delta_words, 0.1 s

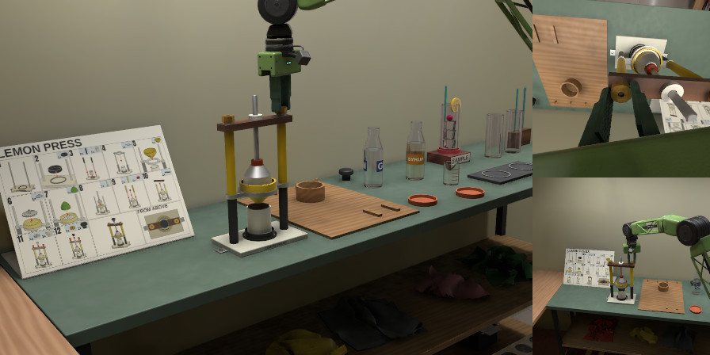R 27 235 1486, 0 100 0, -58 0 -82, 26. Base. Camera 536, -1 25 97, 100 3 0

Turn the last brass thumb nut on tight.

R cw 5 close 9 B500500500
